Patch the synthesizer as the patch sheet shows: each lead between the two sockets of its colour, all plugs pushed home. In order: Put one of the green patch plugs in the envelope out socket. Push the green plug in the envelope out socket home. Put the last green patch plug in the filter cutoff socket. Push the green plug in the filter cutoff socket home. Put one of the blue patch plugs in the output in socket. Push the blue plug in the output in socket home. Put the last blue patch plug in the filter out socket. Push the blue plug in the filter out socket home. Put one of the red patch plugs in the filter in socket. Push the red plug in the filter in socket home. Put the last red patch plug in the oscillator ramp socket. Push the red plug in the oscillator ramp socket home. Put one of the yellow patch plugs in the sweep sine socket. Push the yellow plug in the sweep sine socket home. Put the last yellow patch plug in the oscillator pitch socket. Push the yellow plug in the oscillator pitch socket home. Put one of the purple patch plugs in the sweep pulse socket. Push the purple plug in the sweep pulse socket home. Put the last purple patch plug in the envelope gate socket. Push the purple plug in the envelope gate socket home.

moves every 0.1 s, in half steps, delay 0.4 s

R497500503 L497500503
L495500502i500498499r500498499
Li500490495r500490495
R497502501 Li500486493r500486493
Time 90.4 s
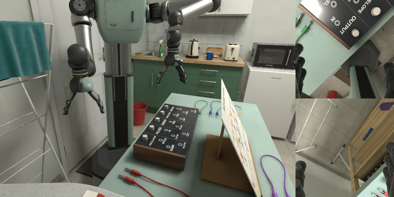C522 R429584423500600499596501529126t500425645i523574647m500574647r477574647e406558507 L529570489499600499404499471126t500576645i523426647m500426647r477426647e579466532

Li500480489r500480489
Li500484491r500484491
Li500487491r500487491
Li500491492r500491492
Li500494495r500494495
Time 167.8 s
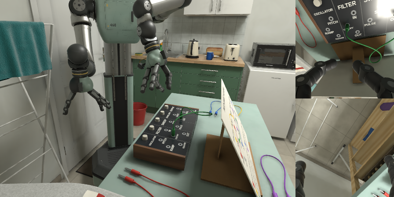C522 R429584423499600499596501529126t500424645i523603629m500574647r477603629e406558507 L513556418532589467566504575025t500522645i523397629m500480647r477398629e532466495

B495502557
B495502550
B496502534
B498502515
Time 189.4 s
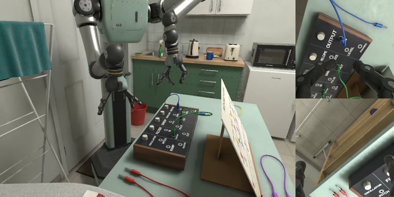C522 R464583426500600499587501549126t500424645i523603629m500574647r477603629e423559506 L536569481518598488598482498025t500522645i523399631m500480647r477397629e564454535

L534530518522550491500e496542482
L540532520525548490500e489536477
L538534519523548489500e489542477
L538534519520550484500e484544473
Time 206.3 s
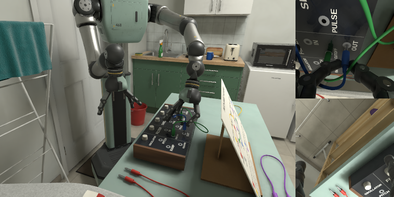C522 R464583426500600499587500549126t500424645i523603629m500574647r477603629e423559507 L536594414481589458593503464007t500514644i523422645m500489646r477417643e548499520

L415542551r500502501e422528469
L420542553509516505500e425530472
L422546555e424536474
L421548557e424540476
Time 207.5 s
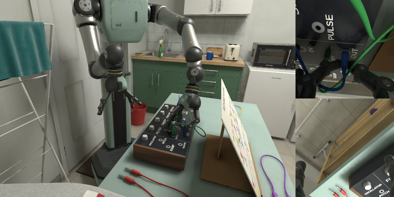C522 R464583427500600499587500549126t500424645i523603629m500574647r477603629e423559506 L536599413481588457593503464006t500512643i523422645m500488646r477422645e545499519

L427550564
L427548564t500474485i500499499m500541472r500499499
L426540566t500485492i500491495m500527485r500491495
L427534564511514506500t500501500i500486492m500504498r500480488
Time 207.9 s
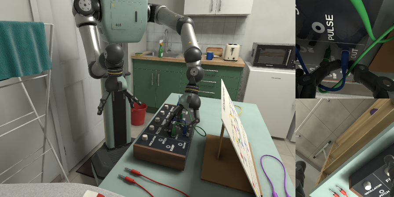C522 R464583427500600499587500549126t500424645i523603629m500574647r477603629e423559506 L536599413481589458593503464006t500512643i523422645m500489645r477422645e544499518

Lt500509501i500481488m500491501r500482489
L430532560t500509502i500483489m500489502r500487491
Lt500509501i500488491m500489501r500491493
Lt500504501m500495501
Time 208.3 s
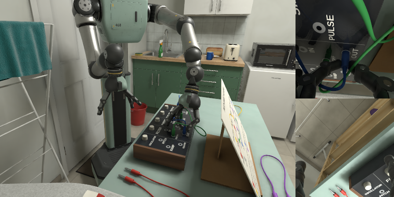C522 R464584426500600499587500549126t500424645i523603629m500574647r477603629e423559506 L536599414481589458593503464007t500514644i523418643m500489645r477418643e544498518

Lm500499500
hold
Lt500499500m500501500
Lm500501500
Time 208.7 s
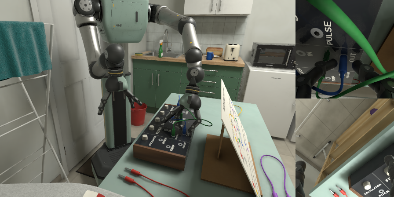C522 R464583426500600499587501549126t500424645i523603629m500574647r477603629e423559506 L537600415482589458593503464026t500522645i523399631m500479647r477400631e545498519

hold
hold
L422526555
L422528555
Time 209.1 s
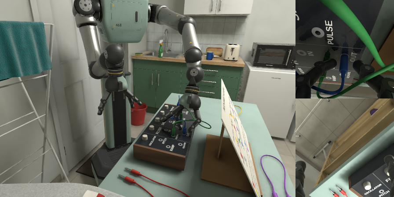C522 R464583426500600499587500549126t500424645i523603629m500574647r477603629e423559507 L537600415482589459593503464026t500523645i523398629m500479647r477397629e545498519

hold
hold
L424520554
L428506555506514506500m500499500e460534488
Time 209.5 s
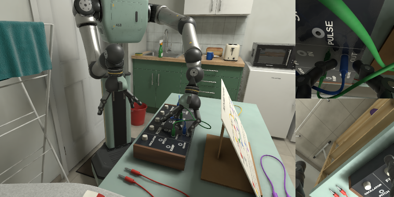C522 R464583426500600499587500549126t500424645i523603629m500574647r477603629e423559507 L537601415482589459593503464025t500522645i523398629m500480647r477397629e545498519

L437488559e478522497
L452472566504512506500
L459454564502512505500
L464438560503510503500
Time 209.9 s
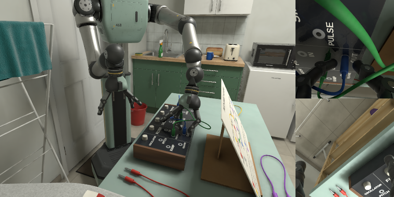C522 R464583426500600499587500549126t500424645i523603629m500574647r477603629e423559507 L537600415482589458593502464024t500522645i523398629m500480647r477397629e546498519

L469424553
L470416543503508503500
L473412535503506503500
L475412529
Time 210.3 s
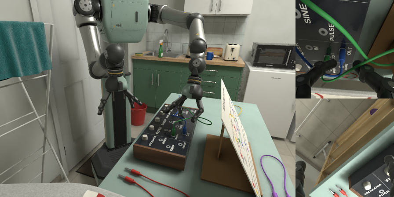C522 R464583426500600499587501549126t500424645i523603629m500574647r477603629e423559506 L541590421482589457594502465025t500522645i523398629m500479647r477397629e558493526

L478418526504506501500
L479450523
hold
L481506512
